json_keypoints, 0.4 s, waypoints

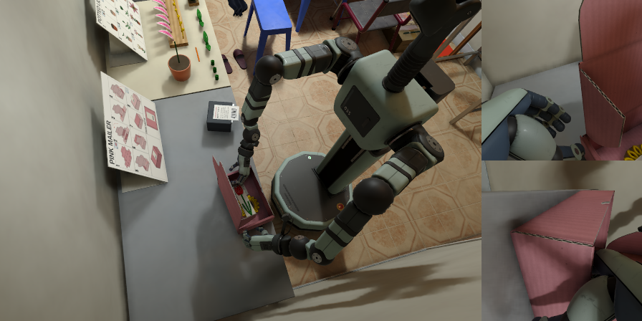R 549 -82 38, 64 -9 -77, 9 99 -3, 48, tips 13 5 104, 18 67 105, 4 65 105, -11 64 102. L 599 171 154, -4 -60 -80, -100 8 -1, 28, tips 12 -20 104, 18 -61 105, 4 -60 105, -11 -60 102. Base. Camera 752 297 1161, -21 -35 -91, -90 43 4
{"right": {"points": [472.9, -71.2, 129.4, 546.2, -115.4, 38.8, 552.6, -47.8, 36.4], "thumb": [12.6, 5.4, 104.0], "index": [17.6, 66.9, 104.9], "middle": [3.5, 64.9, 105.4], "ring": [-10.7, 64.1, 102.1]}, "left": {"points": [603.4, 242.9, 250.8, 575.1, 173.4, 154.1, 622.5, 169.5, 154.8], "thumb": [12.1, -20.2, 104.0], "index": [17.8, -61.0, 105.4], "middle": [3.6, -59.8, 105.4], "ring": [-10.7, -59.8, 102.1]}, "base": [0.0, 0.0, 0.000]}

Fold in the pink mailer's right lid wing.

{"right": {"points": [454.8, -85.6, 198.0, 502.8, -136.1, 88.9, 523.9, -42.1, 97.6], "thumb": [12.6, -8.8, 104.0], "index": [17.6, 83.7, 105.1], "middle": [3.6, 84.2, 105.2], "ring": [-10.7, 83.6, 102.4]}, "left": {"points": [568.4, 242.5, 250.8, 548.6, 186.9, 143.7, 593.3, 175.3, 151.7], "thumb": [12.1, -19.1, 104.2], "index": [17.8, -59.4, 105.1], "middle": [3.6, -59.2, 105.5], "ring": [-10.7, -59.0, 102.4]}}
